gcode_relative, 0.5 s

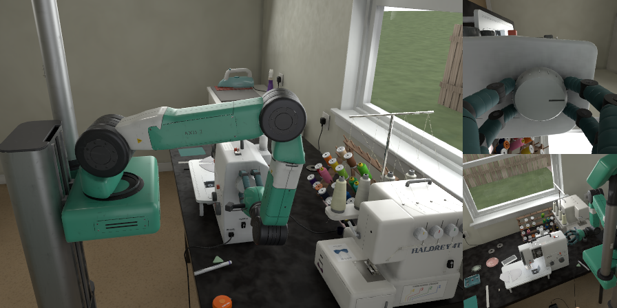R 426 181 235, 0 100 -1, 0 1 100, 56, tips 18 -36 147, 18 36 147, -18 36 147, -18 -36 147. Camera 179 -853 795, 17 90 -40, 98 -19 0

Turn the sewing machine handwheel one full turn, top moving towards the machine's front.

G91 G1 X0.0 Y0.2 Z-0.4 A-0.1 B-1.8 C0.0 S37.2
M100 (thumb) 0.1 33.9 -16.0
M100 (index) 0.0 -47.6 -26.0
M100 (middle) 0.0 -48.1 -25.8
M100 (ring) 0.0 47.2 -25.0
